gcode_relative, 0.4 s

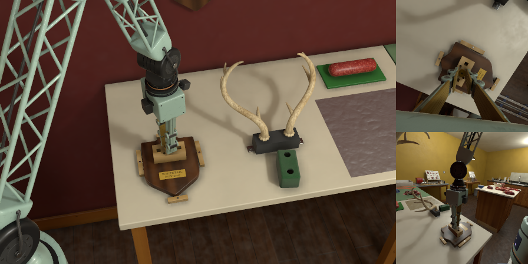R 535 259 82, 1 0 -100, 5 -100 0, 23. Camera 188 -734 1312, 27 60 -75, 90 -43 -2

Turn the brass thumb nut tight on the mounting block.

G91 G1 X0.2 Y-0.3 Z-0.2 A0.0 B0.3 C-34.3 S0.2
